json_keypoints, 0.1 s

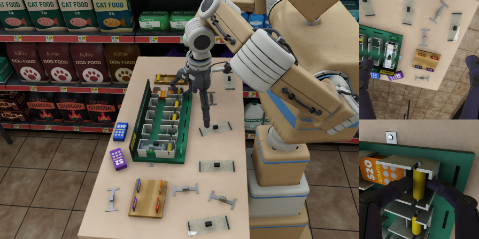R 422 -326 51, 37 -5 -93, -92 12 -37, 18, tips 0 -17 144, 0 17 146. L 342 143 411, 0 0 -100, -18 98 0, 126, tips 0 75 146, 0 -74 147. Base. Camera 376 806 1051, 3 -69 -72, -100 1 -6
{"right": {"points": [377.4, -319.6, 162.6, 439.2, -328.0, 58.3, 404.5, -323.6, 44.2], "thumb": [0.0, -17.4, 144.4], "index": [0.0, 17.0, 145.7]}, "left": {"points": [342.1, 142.8, 531.2, 329.5, 214.6, 411.1, 355.2, 70.8, 411.3], "thumb": [0.0, 74.6, 146.0], "index": [0.0, -74.1, 146.5]}, "base": [0.0, 0.0, 0.000]}

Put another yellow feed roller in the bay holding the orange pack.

{"right": {"points": [377.9, -320.3, 164.9, 444.1, -329.3, 62.5, 400.8, -323.8, 44.8], "thumb": [0.0, -21.9, 145.9], "index": [0.0, 21.9, 146.7]}, "left": {"points": [342.1, 143.0, 531.2, 329.5, 214.7, 411.0, 355.2, 70.9, 411.3]}, "base": [0.1, 0.0, 0.000]}
